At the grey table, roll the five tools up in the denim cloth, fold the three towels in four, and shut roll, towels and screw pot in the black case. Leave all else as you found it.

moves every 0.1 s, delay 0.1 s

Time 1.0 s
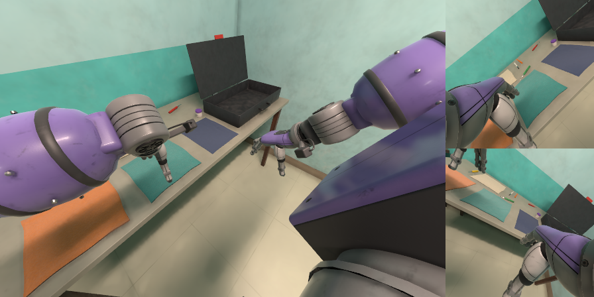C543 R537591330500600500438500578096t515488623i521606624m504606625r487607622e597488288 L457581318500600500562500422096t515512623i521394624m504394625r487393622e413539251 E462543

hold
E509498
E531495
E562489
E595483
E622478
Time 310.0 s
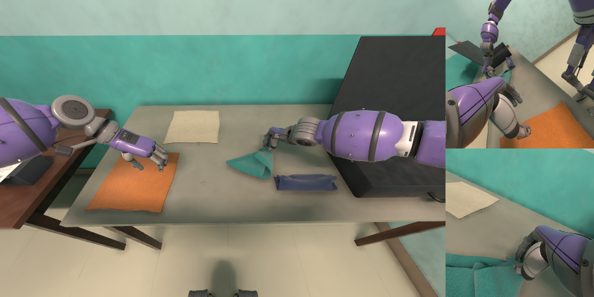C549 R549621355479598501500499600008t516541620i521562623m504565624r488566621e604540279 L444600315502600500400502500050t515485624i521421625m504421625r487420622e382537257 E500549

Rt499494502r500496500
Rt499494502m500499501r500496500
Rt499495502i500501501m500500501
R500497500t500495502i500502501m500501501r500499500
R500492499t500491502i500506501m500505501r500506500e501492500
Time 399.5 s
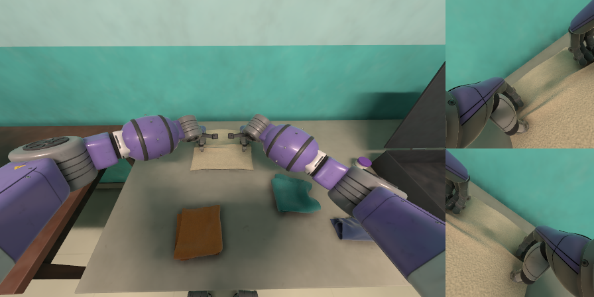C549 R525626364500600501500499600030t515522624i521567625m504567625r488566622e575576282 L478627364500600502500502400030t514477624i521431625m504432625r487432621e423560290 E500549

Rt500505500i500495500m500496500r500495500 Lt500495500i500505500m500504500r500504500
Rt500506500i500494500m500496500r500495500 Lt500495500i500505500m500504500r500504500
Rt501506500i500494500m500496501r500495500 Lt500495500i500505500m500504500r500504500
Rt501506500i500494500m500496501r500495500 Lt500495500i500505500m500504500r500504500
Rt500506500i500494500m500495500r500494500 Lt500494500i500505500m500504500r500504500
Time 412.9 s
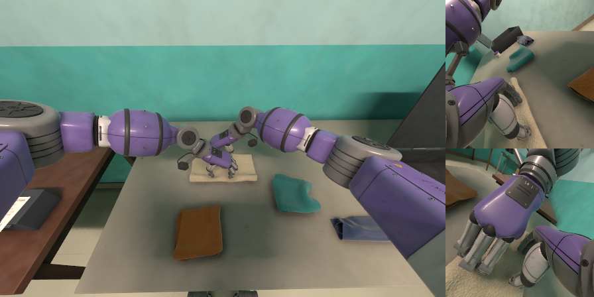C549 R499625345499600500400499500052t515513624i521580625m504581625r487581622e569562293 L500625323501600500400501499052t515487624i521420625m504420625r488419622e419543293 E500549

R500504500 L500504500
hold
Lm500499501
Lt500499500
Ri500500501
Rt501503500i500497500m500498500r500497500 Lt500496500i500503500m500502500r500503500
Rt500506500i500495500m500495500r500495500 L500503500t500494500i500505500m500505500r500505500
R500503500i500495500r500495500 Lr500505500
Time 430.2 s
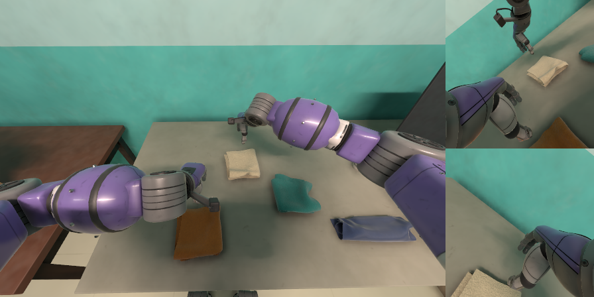C549 R521608362499600501494499600058t515510624i521583625m504583625r488583622e583556289 L483608301500600501494501400058t515490625i521417625m504417625r488416622e406570272 E500549

hold
hold
L501501500500500501500
hold
L500500500
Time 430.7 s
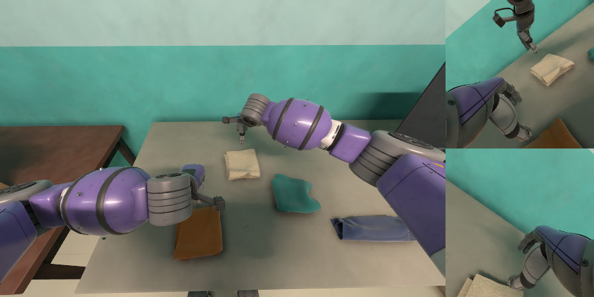C549 R520609362500600502500498600058t515510624i521583625m504583625r488583622e580557290 L483609301500600501500501400058t515490625i521417625m504417625r488416622e408572272 E500549

B499500500
B490500500
R500500500 B475500500
B461500500
B454500500
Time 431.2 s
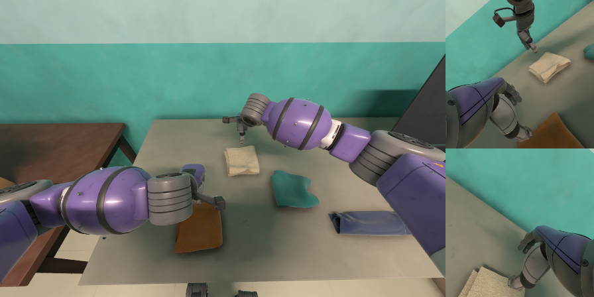C549 R520609362500600501500499600058t515510624i521583625m504583625r488583622e580557291 L483609300500600501500501400058t515490625i521417625m504417625r488416622e408572273 E500549

B455500501
B466500501
B481500500
hold
hold
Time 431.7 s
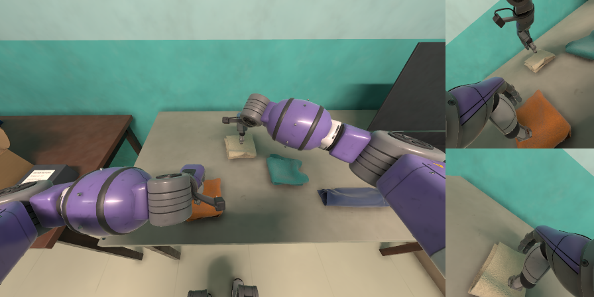C549 R520608363500600502500498600058t515510624i521583625m504583625r488583622e580557292 L483609301500600502500502400058t515490625i521417625m504417625r488416622e408572273 E500549

R500502502 L500501502
hold
hold
hold
hold
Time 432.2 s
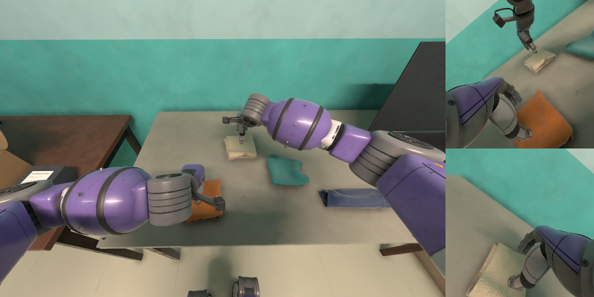C549 R520609363500600502500498600058t515510624i521583625m504583625r488583622e580557291 L483609301500600501500501400058t515490625i521417625m504417625r488416622e408572272 E500549

R501511501 L501511500
R503520501 L501521499
R503523501 L501523499
R503520502 L501519500
R501517501 L501517500
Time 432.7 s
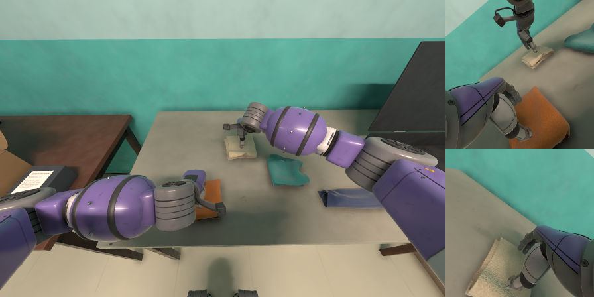C549 R521617363500600501499499600058t515510624i521583625m504583625r488583622e579560289 L484617300500600501500501400058t515490625i521417625m504417625r488416622e408575270 E500549

R501514500 L501514499
R500511500 L500511499
R500510500 L500510500
R499509500 L500509500e499500499
R500508500 L500508500e499499500
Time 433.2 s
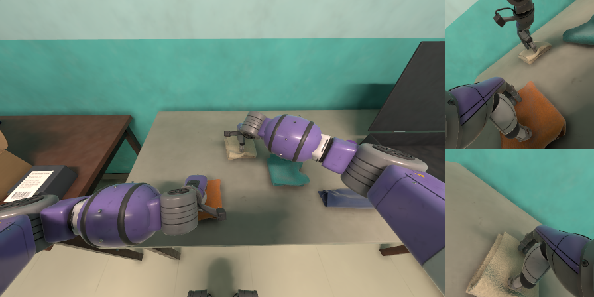C549 R521623363500600501500499600059t515510624i521584625m504584625r488583622e578564288 L484623300500600501500501400058t515490625i521417625m504417625r488416622e408577267 E500549

R500506500 L500506500
R500506500499500500500 L500505500t500500499
Rt501501501r500501500 L500505500
Ri501500500m500500501
Li501499500m500499501
hold
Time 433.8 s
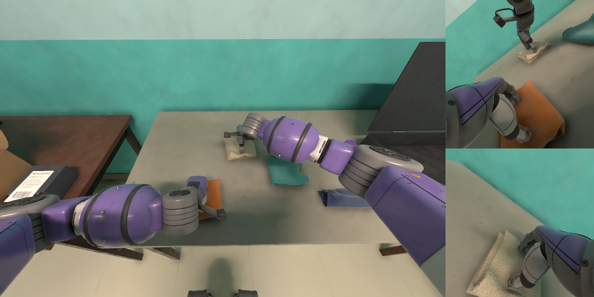C549 R521625364500600501500499600058t514510625i521583625m504583625r488584622e577565289 L484625301500600502500502400058t515490624i521417625m504417625r488416622e408577268 E500549

Rt501503500i500497500m500497500r500498500 Lt500495500i501503500m500502500r500503500
Rt501504500i500495500m500495500r500495500 Lt500493501i500505500m500505500r500505500
Ri500495500 Li500505500
Rt501505500i500495500m500495500r500495500 Li500505500m500505500r500505500
Ri500495500m500495500r500495500 Li500505500m500505500r500505500
Ri500495500m500495500r500495500 Lt501496500i500505500m500505500r500505500
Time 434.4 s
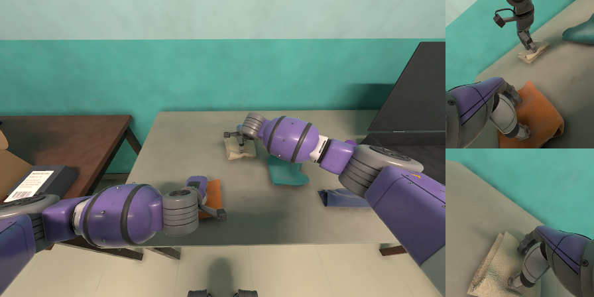C549 R521625364500600501499499600052t515511625i521579625m504578625r488578622e577565289 L484625301500600502500502400050t514487625i521421625m504422625r488421622e408577268 E500549

Rt500505500i500495500m500495500r500495500 L499504500499500500500t501495500i500505500m500505500r500505500
Ri500495500m500495500r500495500 Li500505500m500504500r500505500
Rt500505500m500495500r500495500 Lt501495500i500505500m500504500r500505500
Rt501505500i500495500m500496500r500494500 Lt500495499i500505500m500504500r500505500
Rt501506500i500495500m500496500r500494500 Lt500494500i500505500m500504501r500505500
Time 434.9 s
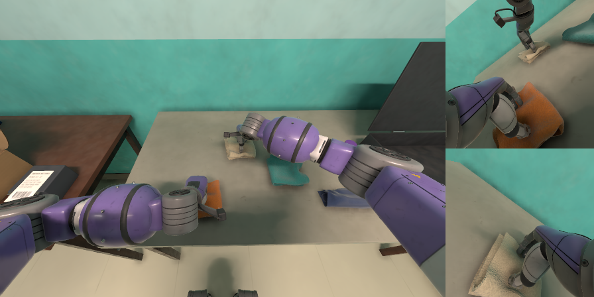C549 R521625364500600501499499600044t514513625i521573625m504572625r488571622e577565289 L484625301500600502500502400042t515485625i521427625m504428625r488429622e408577268 E500549

Rt501506500m500496500r500494500 Lt500494500i500505500m500504501r500506500
Rt501507500i500495500m500496501r500494500 Li500505500m500504500r500506500
Ri500495500m500496501r500494500 Lt501494500i500505500m500505500r500506500
Rt500507500i500495500m500495500r500494500 Lt501493500i500506500m500505500r500506500
Rt500507500i500494500m500495500r500494499 Li500506500m500505500r500506500
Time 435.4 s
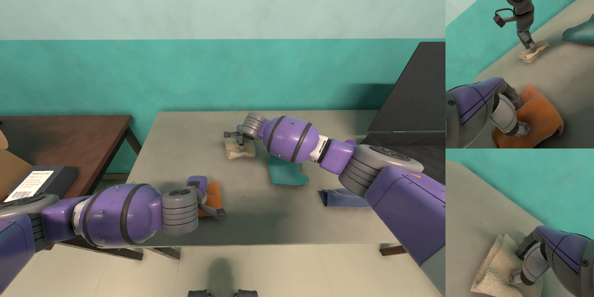C549 R521624364500600501499499600035t515517625i521567626m504566625r488562622e577565289 L484625301500600502500502400032t515481625i521433626m504434625r488436622e408577268 E500549

Rt500508500i500494500m500495500r500494499 Lt500497500i500507500m500505500r500506499
Rt501509499i500494499m500495500r500494500 Li500507499m500505500r500507499
Rt501504499i500493499m500495500r500495500 Lt500497499i500508499m500506500r500506499
Ri500493499m500495500r500495500 Li500508499m500506499r500505500
Rm500495500r500494499 Lm500506499r500505500
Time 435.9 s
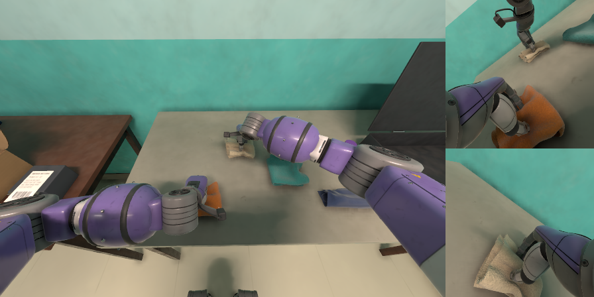C549 R521624364500600501499499600024t515521625i521561626m504560625r488555622e577565289 L484624301500600502500502400026t515481625i521440626m504440626r487445622e408577268 E500549

Ri500494500m500495500r500494499 Li500507499m500506499r500505500
Ri500494500m500495500r500494500 Li500502500m500506500r500506500
Ri500493500m500494500r500496500 Lm500506500r500506499
Ri500492499m500494500 Lt501489499i500506498m501503499r500502499
Ri500491498m500496499 Lt502477496i499513496m501505497
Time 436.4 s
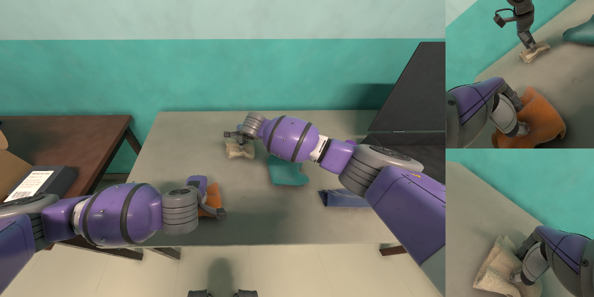C549 R521624364500600502499498600020t515519625i521555627m504554626r487548622e577564289 L484624301500600502500502400023t515482625i521443626m503445627r487451622e408577268 E500549

Rt501512498 Lt503467491i499518493m501508495r501501500
Rt502524495i499488495m501494496 Lt503465489i499518492m500509495
Rt503534490i498483492m501491495 Li499518492m500510496r500503500
Rt504534490i498482492 Lt502468490r500503499
Rm500491496
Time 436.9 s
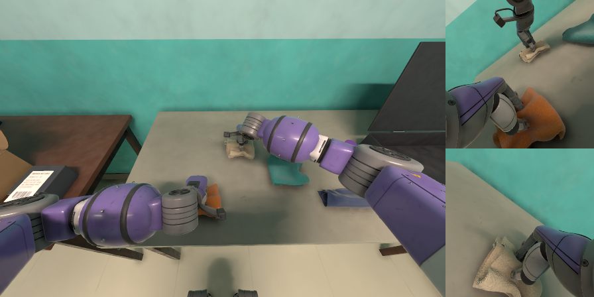C549 R521624364500600501499499600012t514523624i524550625m504552625r487548622e577564289 L484624301500600501500501400013t516476624i521448625m503447625r487451623e408577268 E500549

Rt504533490i495483493m500490496 Lt503467489i500519492m502510496
Lm502511496
Rt504534489i496481491m502488496 Lt503467489i500520492
Rt505535488 Lt503466488m500511495
Lt502465488i499520491m500511495
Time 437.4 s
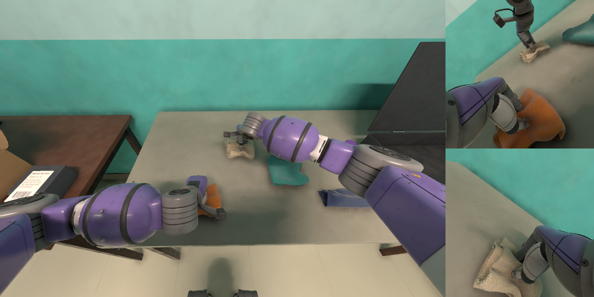C549 R521624364500600501499499600010t513524625i521549625m505550626r487548622e577564289 L484624301500600502500502400011t516476625i521450626m504448626r487451622e408577268 E500549

R501504499 L499504499m501512495
R501500499 L499499499t502464487
R501495499m499489494 L499495499
R501491499 L500492499t503463487
R500489500 L500489500
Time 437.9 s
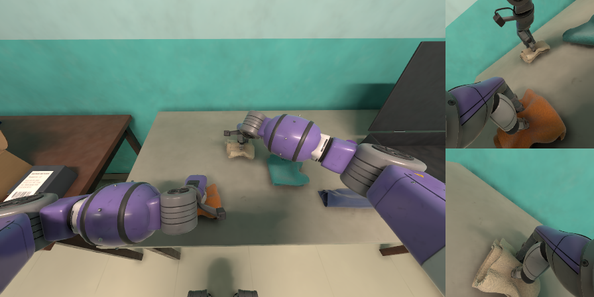C549 R521622363500600501500499600010t514524625i521549625m508549626r487548622e578564288 L484622300500600501500501400011t516476625i521451625m503450626r487452622e408577268 E500549

R500489500e503492503 L500488500m502511494
R500489500 L500488500
R500489500 L500489500
R500489500 L500489500t502463487
R500489500 L500489500
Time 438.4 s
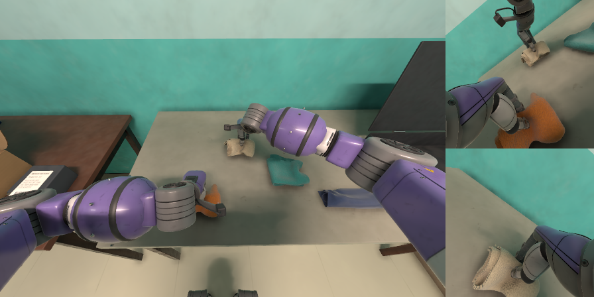C549 R521616363500600501499499600009t514524625i521549625m508549626r487548622e579561289 L484616300500600501500501400010t516476625i521451625m508450626r487452622e408575269 E500549

R500490500 L500491500
hold
L500499500
hold
hold
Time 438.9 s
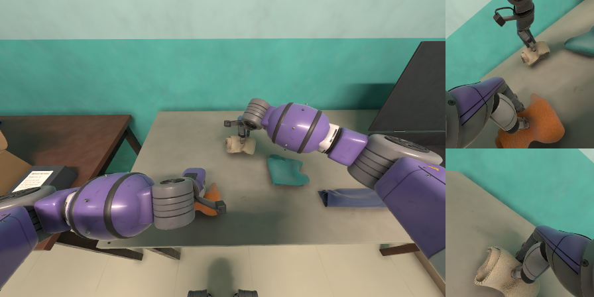C549 R521613363500600501500499600009t514524625i521549625m508549626r487548622e580559290 L484613300500600501500501400010t516476625i521451625m508450626r487452622e409574270 E500549

hold
hold
hold
hold
hold
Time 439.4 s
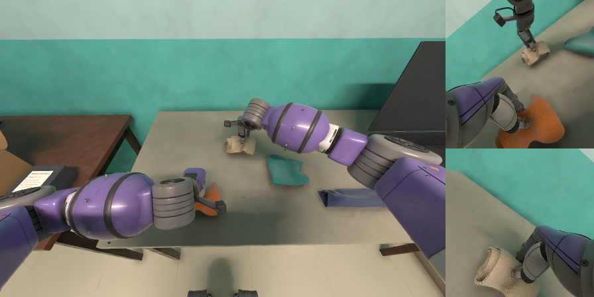C549 R521613363500600501500499600009t514524625i521549625m508549626r487548622e580559290 L484613300500600501500501400010t516476625i521451625m508450626r487452622e409574270 E500549

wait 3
R500495500 L500495501
R500489499 L500489502e500493506
R501486499 L500487503
R501487498 L499487504
R500487497 L499487506
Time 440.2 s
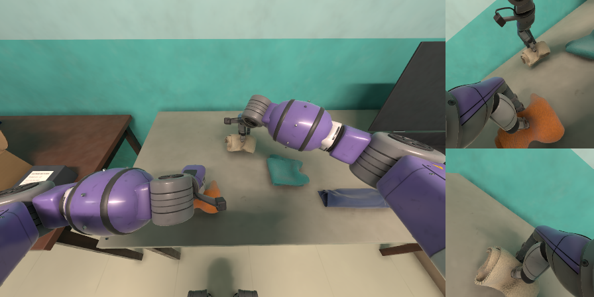C549 R521609363500600501500499600009t514524625i521549625m508549626r487548622e581558290 L484609301500600501500501400010t516476625i521451625m508450626r487452622e409572272 E500549

R500485497 L498486508
R500486497 L498486508
R501487496 L498486508
R501486495 L498485510
R501485494 L498485513
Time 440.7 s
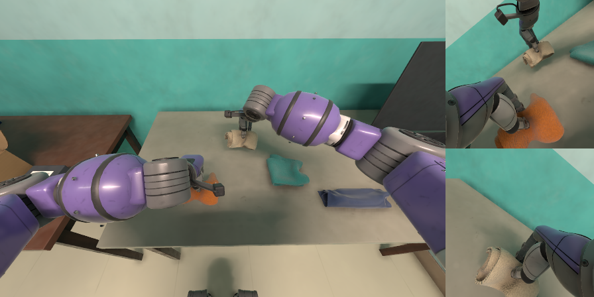C549 R521602361500600501500499600009t514524625i521549625m508549626r487548622e583555290 L483602305500600501500501400010t516476625i521451625m508450626r487452622e409569275 E500549

R500484493e506491500 L497484516
R501485491e507491500 L497485519
R501485489e507493499 L496485522
R502484487e507494498 L496484525
R501483486e508493497 L496483528
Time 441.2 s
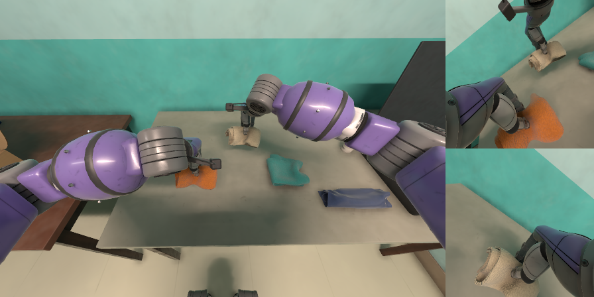C549 R522594356500600501500499600009t514524625i521549625m508549626r487548622e586551290 L481594314500600501500501400010t516476625i521451625m508450626r487452622e408564278 E500549

R502484484 L495483530
R502483483 L495483532
R502483483 L495484533e502486509
R502483482 L494482536
R502485482 L494484534
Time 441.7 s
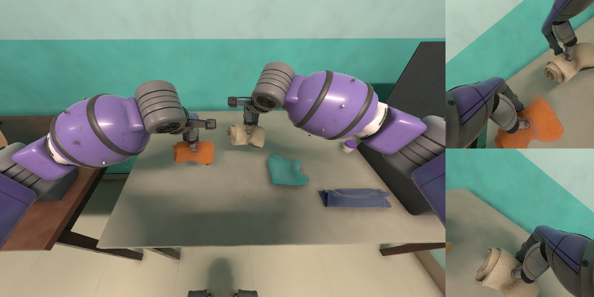C549 R523584348500600501500499600009t514525625i521549625m508549626r487548622e590548288 L479585331500600501500501400010t516476625i521451625m508450626r487452622e409557283 E500549

R501490489 L496490520
L499496507
hold
hold
hold
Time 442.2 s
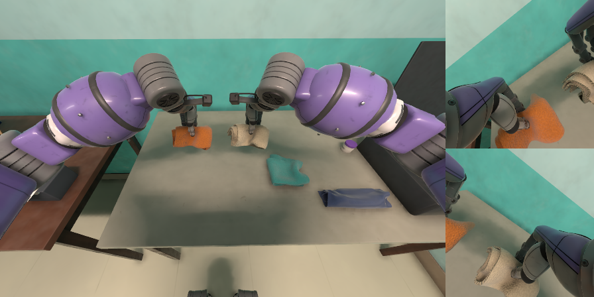C549 R523580343500600501500499600009t514525625i521549625m508549626r487548622e592546287 L477580340500600501500501400010t516476625i521451625m508450626r487452622e411554285 E500549

hold
hold
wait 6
B500499500
B500498500
L500500500 B500496500
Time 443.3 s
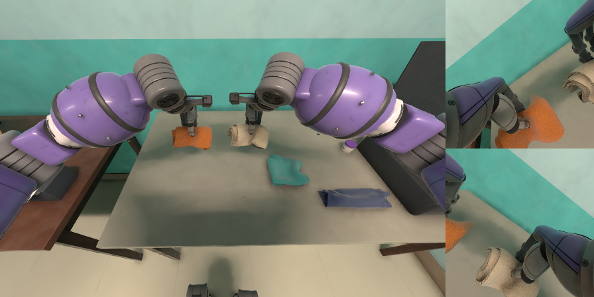C549 R523580343500600501500499600009t514525625i521549625m508549626r487548622e592546287 L477580340500600501500501400010t516476625i521451625m508450626r487452622e411554285 E500549

B500494500
B500493500
B500491500
B500490500
B500489500
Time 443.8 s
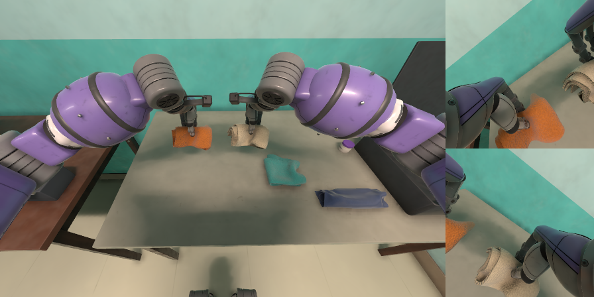C549 R524580343500600501500499600009t514525625i521549625m508549626r487548622e592546287 L477580340500600501500501400010t516476625i521451625m508450626r487452622e411554285 E500549

B500487500
B500485500
B500484500
B500483500
B500482500
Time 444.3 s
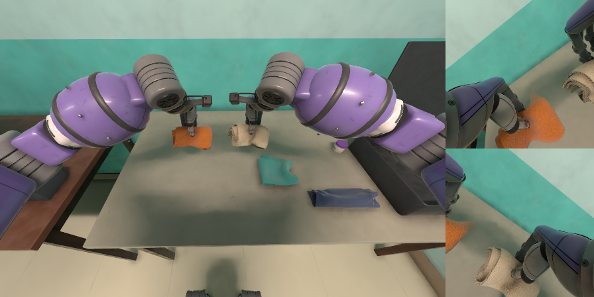C549 R524580343500600501500499600009t514525625i521549625m508549626r487548622e592546287 L477580340500600501500501400010t516476625i521451625m508450626r487452622e411554285 E500549

B500479500
B500478500
B500477500
B500477500
B500475500
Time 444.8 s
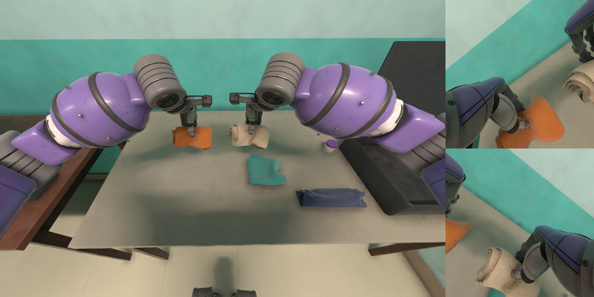C549 R523580343500600501500499600009t514525625i521549625m508549626r487548622e592546287 L477580340500600501500501400010t516476625i521451625m508450626r487452622e410554285 E500549

B500474500
B500472500
B500472500
B500470500
B500469500
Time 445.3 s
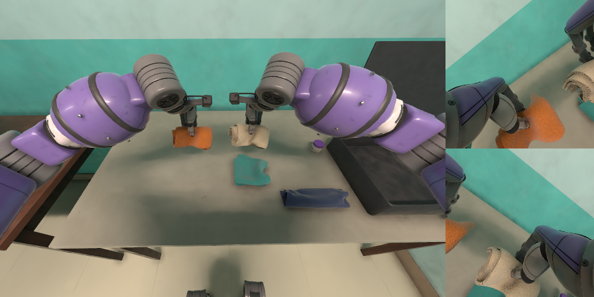C549 R523580343500600501500499600009t514525625i521549625m508549626r487548622e592546287 L477580340500600501500501400010t516476625i521451625m508450626r487452622e411554285 E500549

B500468500
B500467499
B500467499
B500466500
B500465501
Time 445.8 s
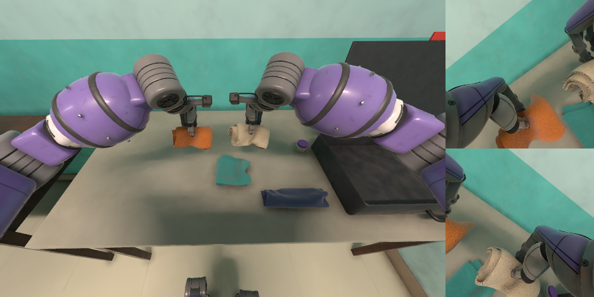C549 R523580343500600501500499600009t514525625i521549625m508549626r487548622e592546287 L477580340500600501500501400010t516476625i521451625m508450626r487452622e411554285 E500549

B500464500
B500462500
B500462500
B500462500
B500461500
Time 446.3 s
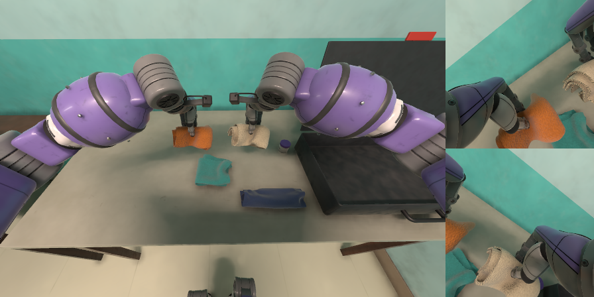C549 R523580343500600501500499600009t514525625i521549625m508549626r487548622e592546287 L477580340500600501500501400010t516476625i521451625m508450626r487452622e411554285 E500549

B500461500
B500460500
B500460499
B500459500
B500460500
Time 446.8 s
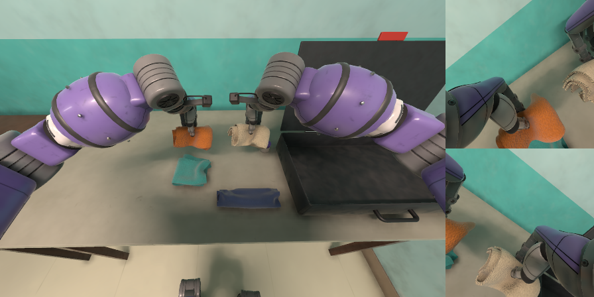C549 R524580343500600501500499600009t514525625i521549625m508549626r487548622e592546287 L477580340500600501500501400010t516476625i521451625m508450626r487452622e411554285 E500549

B500459500
B500459500
B500459500
B500458500
B500460500
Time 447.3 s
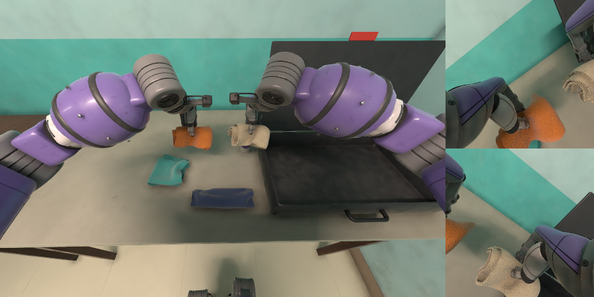C549 R524580343500600501500499600009t514525625i521549625m508549626r487548622e592546287 L477580340500600501500501400010t516476625i521451625m508450626r487452622e411554285 E500549

B500460500
B500459500
B500459500
B500459499
B500460500
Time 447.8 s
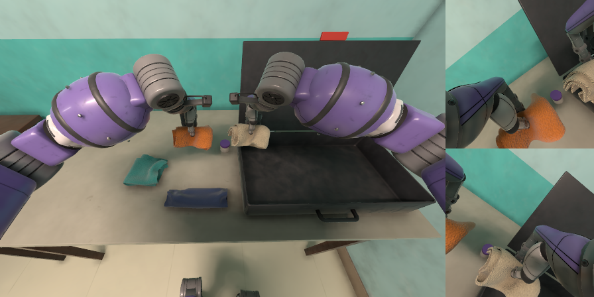C549 R523580343500600501500499600009t514525625i521549625m508549626r487548622e592546287 L477580340500600501500501400010t516476625i521451625m508450626r487452622e411554285 E500549

B500461500
B500461500
B500460500
B500461500
B500462500
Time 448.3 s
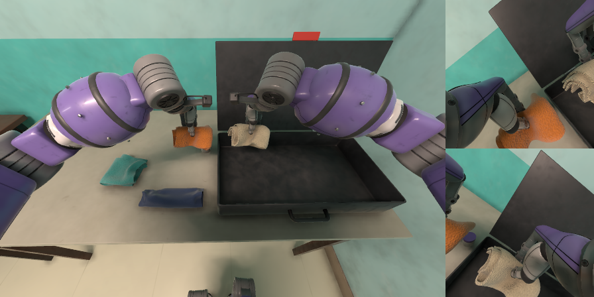C549 R524580343500600501500499600009t514525625i521549625m508549626r487548622e592546287 L477580340500600501500501400010t516476625i521451625m508450626r487452622e411554285 E500549

B500462500
B500463500
B500464500
B500465500
B500466500
